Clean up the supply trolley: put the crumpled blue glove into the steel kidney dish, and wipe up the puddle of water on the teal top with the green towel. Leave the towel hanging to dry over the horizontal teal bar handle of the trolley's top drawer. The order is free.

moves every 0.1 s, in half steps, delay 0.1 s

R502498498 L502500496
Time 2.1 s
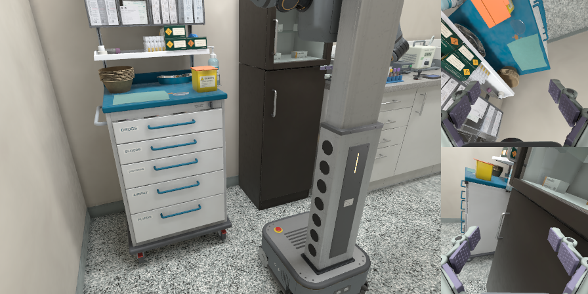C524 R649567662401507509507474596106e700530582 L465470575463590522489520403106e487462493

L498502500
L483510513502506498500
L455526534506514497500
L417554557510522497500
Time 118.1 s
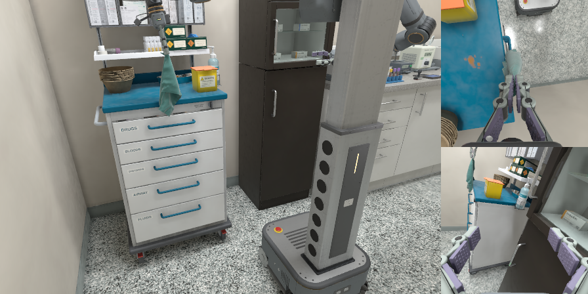C524 R626544637401507509507474596106e711510562 L439523561516599496525492404003e484470501

hold
L503496491499492496500
L505496482498484492500
L505496469494474487500
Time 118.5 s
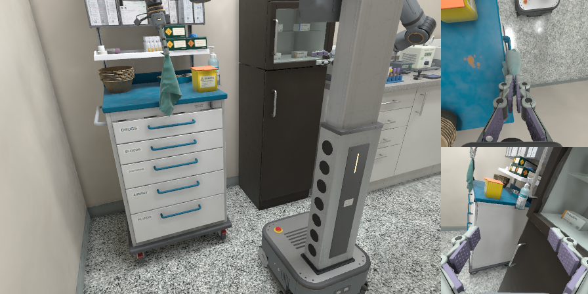C524 R626544637401507509507474596106e711510562 L439523560517598496527492404003e484470501

L503494459491466484500
L505494456487460481500
L505494458486456482500
L507496470482446489500
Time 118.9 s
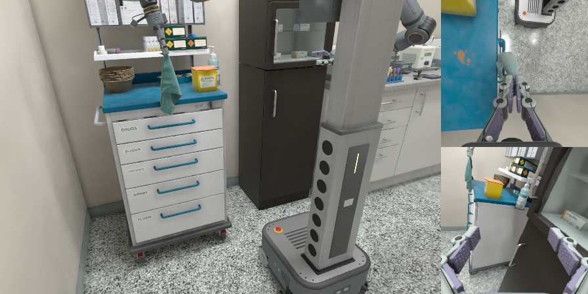C524 R626544637401507509507474596106e711510562 L439522555526596495544484411003e484469501

L507498483478432497500
L506498492471412501500
L505498496466396505500
L505496496462382506500
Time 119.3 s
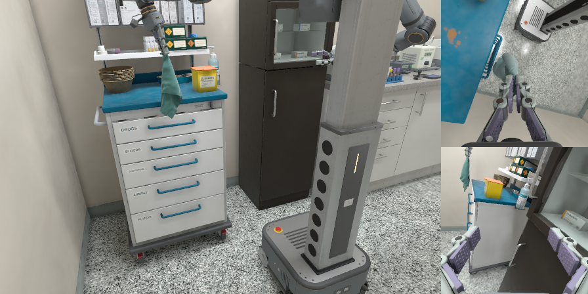C524 R626544637401507509507474596106e711510562 L440522552531595495573473437003e484470502

L504498499458374507500
L503496497458370507500
L504498499458368507500
L503496497456368508500
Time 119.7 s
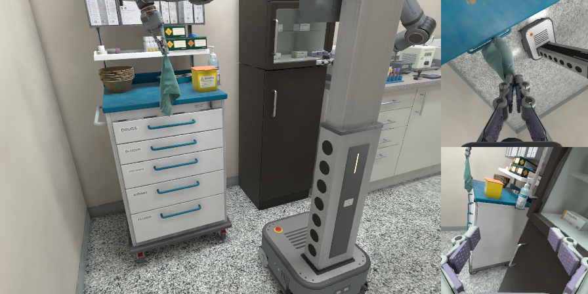C524 R626544637401507509507474596106e711510562 L440522552531595495595469495002e484471502

L506498498456368508500
L506498498456368508500
L504498499458368507500
L503496497458368507500
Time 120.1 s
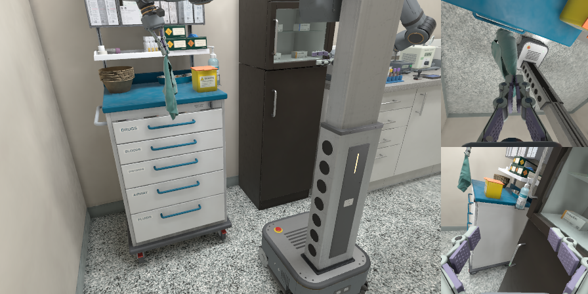C524 R626544637401507509507474596106e711510562 L440522552531595494567483572002e484471502

L503496497458368507500
L503496497458368507500
L503498497458372507500
L504498499460378507500
